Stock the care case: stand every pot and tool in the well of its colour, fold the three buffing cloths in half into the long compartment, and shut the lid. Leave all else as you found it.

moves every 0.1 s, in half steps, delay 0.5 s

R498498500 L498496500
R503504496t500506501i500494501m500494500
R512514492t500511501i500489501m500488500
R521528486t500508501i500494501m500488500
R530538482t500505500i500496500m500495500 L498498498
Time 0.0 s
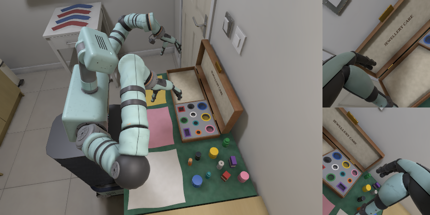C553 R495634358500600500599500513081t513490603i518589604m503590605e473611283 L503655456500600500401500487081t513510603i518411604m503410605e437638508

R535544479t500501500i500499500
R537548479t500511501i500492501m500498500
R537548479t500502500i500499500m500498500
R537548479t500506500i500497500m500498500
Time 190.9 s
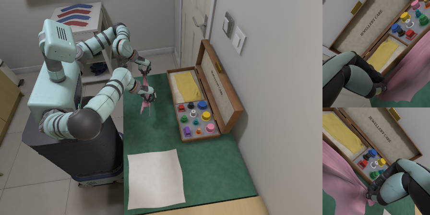C553 R473674393500600500599500513000t511527604i515537603m503543604e436608316 L467674441500600500401500488000t512473604i517463604m504461605e427646506

B500512500
hold
hold
hold
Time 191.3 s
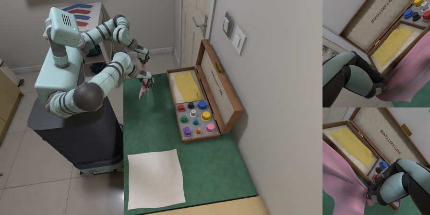C553 R470674417500600500599500513000t511527604i515537603m503543604e433608340 L464674465500600499401500488000t512473604i517463604m504461605e424646530

hold
hold
hold
hold
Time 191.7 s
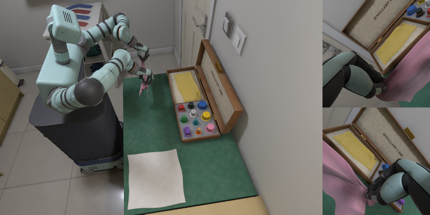C553 R470674420500600500599500513000t511527604i515537603m503543604e432608346 L464674468500600500401500488000t512473604i517463604m504461605e423646536

hold
hold
hold
hold
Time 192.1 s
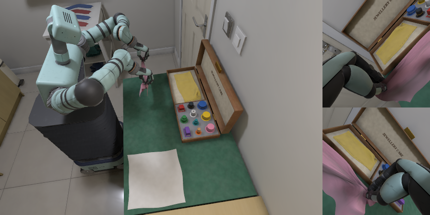C553 R470674420500600500599500513000t511527604i515537603m503543604e432608346 L464674469500600499401500488000t512473604i517463604m504461605e423646537

R492502498 L490502498
R484510497 L484508497
R476516497 L478514497
R472518496 L472520496
R470522496 L470522498
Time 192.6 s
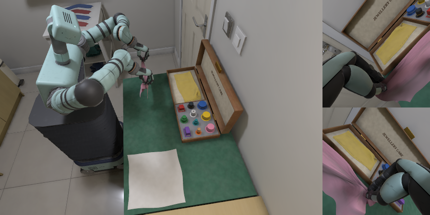C553 R470674420500600500599500513000t511527604i515537603m503543604e432608346 L464674468500600500401500488000t512473604i517463604m504461605e423646536

R474524497 L472524498
R490526500 L490526498
R508528502 L508526500
R522526501 L522526503
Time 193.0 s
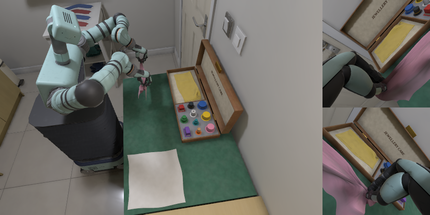C553 R466677420500600500599500513000t511527604i515537603m503543604e432608346 L460677468500600500401500488000t512473604i517463604m504461605e422647537

R528522502 L528524504
R530520504 L530520502e505540495
R528522504 L528520504e503540495
R528522502 L528522504e501536496
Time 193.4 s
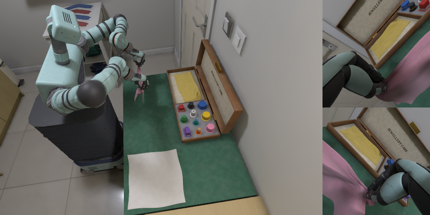C553 R463683419500600500599500513000t511527604i515537603m503543604e434610347 L457683467500600500401500488000t512473604i517463604m504461605e422649538

R526524501 L526524503e502534492
R522528503 L522528503e501536494
R520530502 L518530502
R516532501 L516532501
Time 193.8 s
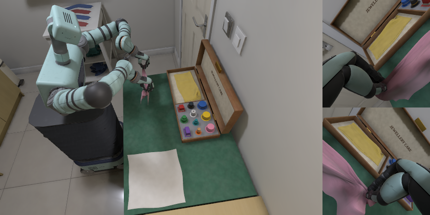C553 R470689420499600500599501513000t511527604i515537603m503543604e437614348 L464689468499600500401499488000t512473604i517463604m504461605e423656537

R512532500 L514532501
R512534500 L510534500
R510534502 L510534502
R508530502 L508530502
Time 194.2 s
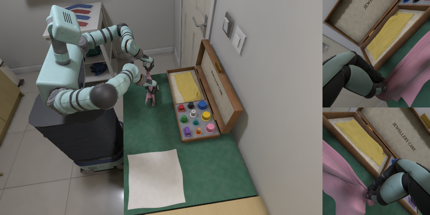C553 R476695421500600500599500513000t511527604i515537603m503543604e441618350 L470695469499600500401499488000t512473604i517463604m504461605e423663537

R506526501 L506526501
R504518499 L504518501
R502512498 L502512498
R500504500 L500504498
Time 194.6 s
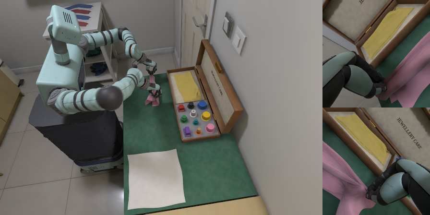C553 R479704421500600500599500513000t511527604i515537603m503543604e445624353 L473704469500600500401500488000t512473604i517463604m504461605e422671536

hold
R498498500
hold
hold
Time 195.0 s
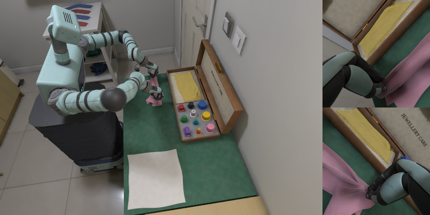C553 R481709421500600500599500513000t511527604i515537603m503543604e446627354 L475709470500600500401500488000t512473604i517463604m504461605e422674535

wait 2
Rt503511496i501495497m501501500
R500496500t502501499i502507502m500510502
Rt501490501i502525504m500519502
R500496500t501485501i502529502m500516501
